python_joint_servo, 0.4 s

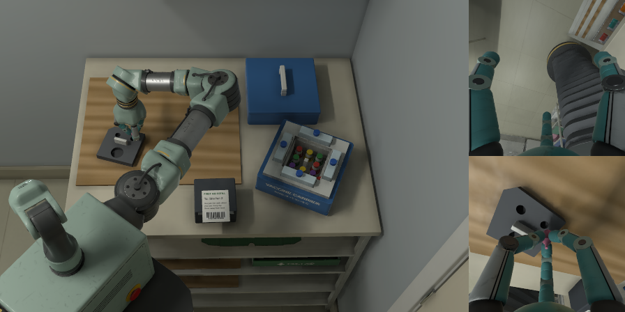R joints 98 89 -110 115 -123 93 -28, 339 -483 902, 0 1 -100, -89 -45 0, 9, tips 0 -12 146, 10 6 146, -12 6 146. L joints 106 22 -89 104 -112 114 -46, 449 56 1085, 0 0 -100, 0 -100 0, 142, tips 0 82 147, 71 -41 147, -71 -41 147. Torso joints 380. Base. Camera -466 174 2362, 29 -45 -84, -80 -59 4
right.servo_j([1.703, 1.545, -1.926, 2.013, -2.148, 1.626, -0.482])
right.gripper.move(0.009)
right.move_thumb(0.000, -0.012, 0.146)
right.move_index(0.010, 0.006, 0.146)
right.move_middle(-0.012, 0.006, 0.146)
left.servo_j([1.846, 0.390, -1.555, 1.807, -1.955, 1.992, -0.800])
left.gripper.move(0.142)
left.move_thumb(0.000, 0.082, 0.147)
left.move_index(0.071, -0.041, 0.147)
left.move_middle(-0.071, -0.041, 0.147)
torso.move(0.380)
base.move(0.000, 0.000, 0.000)

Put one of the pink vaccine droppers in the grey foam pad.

right.servo_j([1.690, 1.518, -1.928, 1.994, -2.142, 1.602, -0.453])
right.gripper.move(0.000)
right.move_thumb(0.000, -0.003, 0.142)
right.move_index(-0.001, -0.001, 0.140)
right.move_middle(0.000, 0.000, 0.140)
